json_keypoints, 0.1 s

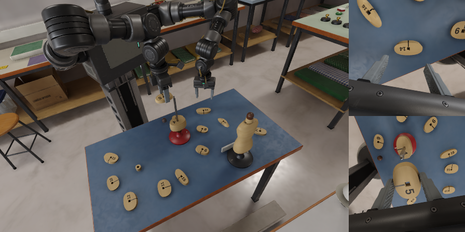R 436 -39 310, 0 0 -100, 94 -35 0, 51. L 431 241 122, 0 0 -100, -87 -50 0, 73. Base. Camera 950 -408 809, -56 44 -71, 70 71 -11
{"right": {"points": [436.1, -38.9, 430.4, 402.7, -26.4, 310.4, 469.7, -51.2, 310.4]}, "left": {"points": [430.6, 241.2, 242.5, 390.5, 217.6, 122.5, 470.9, 263.9, 122.4]}, "base": [0.0, 0.0, 0.000]}

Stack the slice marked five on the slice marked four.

{"right": {"points": [439.5, -28.7, 432.3, 407.7, -16.9, 312.3, 471.3, -40.5, 312.2]}, "left": {"points": [430.8, 241.3, 242.3, 390.6, 217.7, 122.4, 471.0, 264.0, 122.2]}, "base": [-0.2, 0.0, 0.000]}
